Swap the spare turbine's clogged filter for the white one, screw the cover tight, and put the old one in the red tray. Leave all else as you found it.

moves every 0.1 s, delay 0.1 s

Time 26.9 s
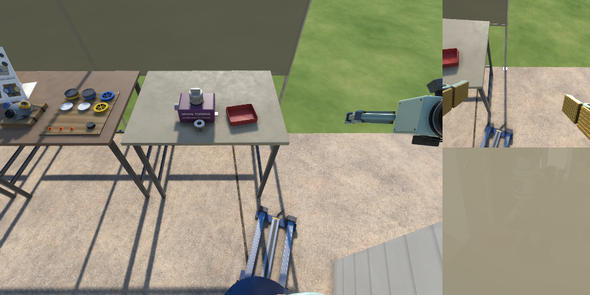C552 R626616364513573567598499482176e587445271

hold
B504500500
B513500500
B526500500
B539500500
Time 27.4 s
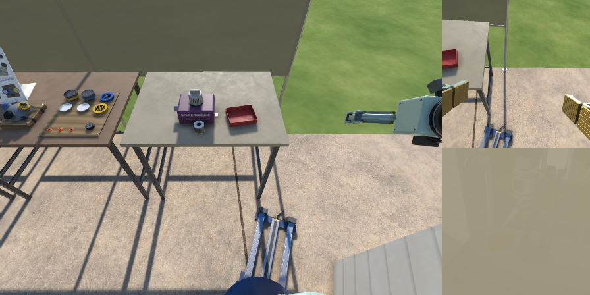C552 R626616364513573567598498482176e587445271

B549500500
B555500500
B559500500
B560500500
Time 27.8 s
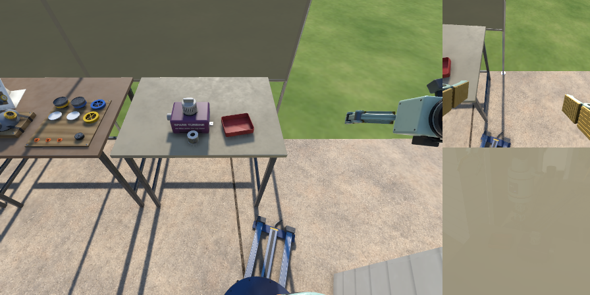C552 R626616364513573567598499482176e586445268

B558500500
B552500500
B543500500
B532500500
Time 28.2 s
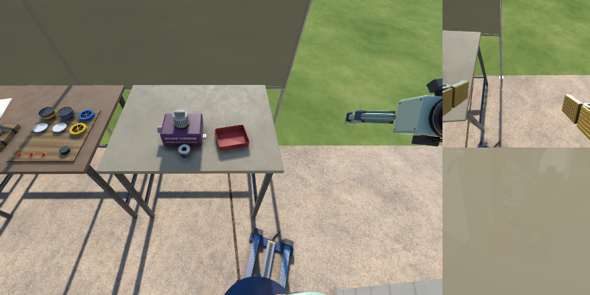C553 R626616364513574566598499482176e587445270

B520500500
hold
hold
hold
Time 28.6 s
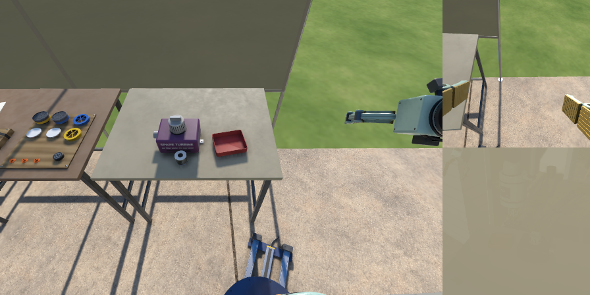C553 R626616364513574566598499482176e587445270

hold
hold
hold
R499500500
R494501502500499501500
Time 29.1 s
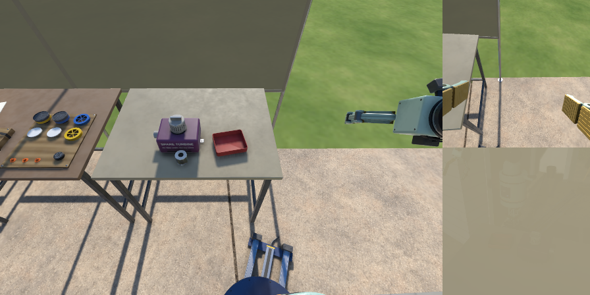C552 R626616364513573567598499482176e587445271

R487501504500498503495
R476502509501496505500
R464503513501494508490
R451505517500491511500
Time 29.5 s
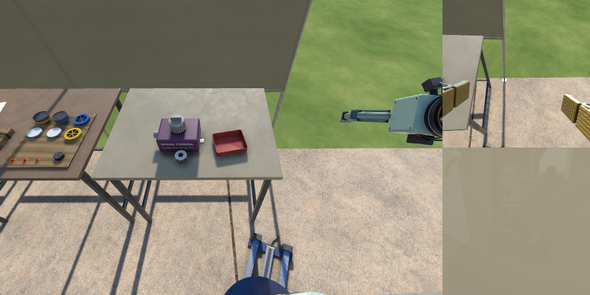C552 R621616366509573567599502485171e586446272

R442506520500489513494
R438506522499487514500
R436506522497486515495
R436506521496485515500
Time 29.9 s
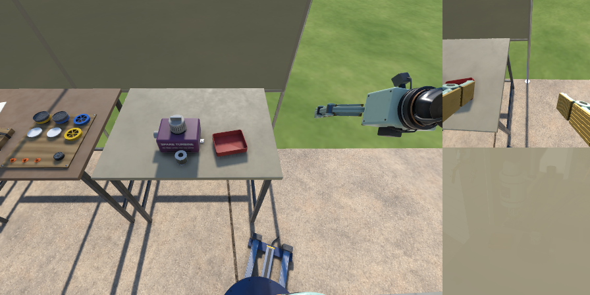C552 R598618374488574566598518497160e584447278

R436506521495485514494
R437507522494484513500
R437506521493484511495
R437506521492483509500
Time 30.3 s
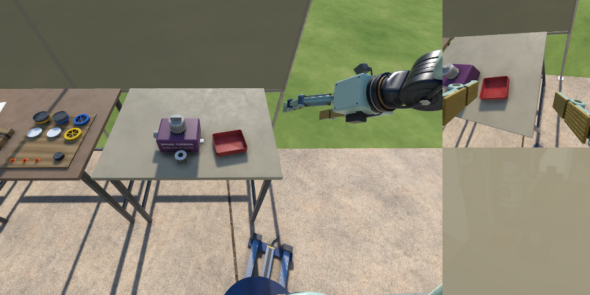C552 R571621384463575555592535514148e582451290

R436506521492483507494
R437506522491483505500
R437506521491483503495
R438506521491483501500
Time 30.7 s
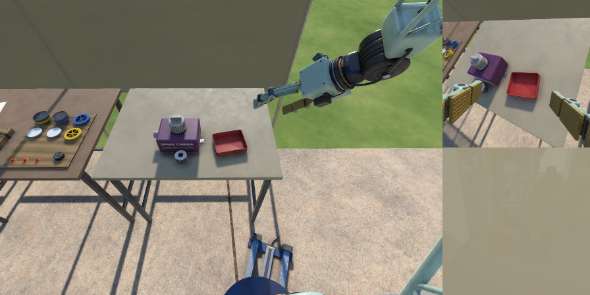C552 R544624393446577534584546529137e574458305

R437506521491484498494
R437506522492485495500
R437506521493486493495
R438506521495487491500
